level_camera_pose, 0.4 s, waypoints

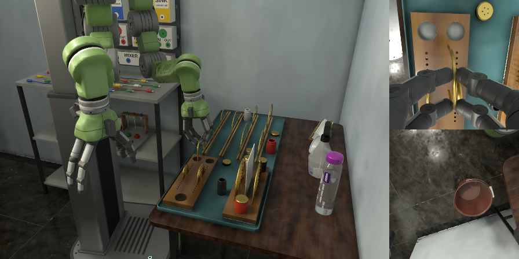R -210 424 643, 0 100 0, 61 0 79, 126, tips 18 -74 147, 18 74 147, -18 74 147, -18 -74 147. L 16 552 1022, 15 99 -5, 93 -16 -33, 0, tips 19 8 146, 18 -8 147, -18 -8 146, -18 9 146. Base. Camera 698, 0 45 89, 100 1 0
R448606411500600500561500579126t500500500i500500500m500500500r500500500 L504638505515599495593484467000t500500500i500500500m500500500r500500500 B500500500

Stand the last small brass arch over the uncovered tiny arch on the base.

R448606411500600501561500579126 L494647492515599494593484467000t501497499i500505498m500505498r500495498
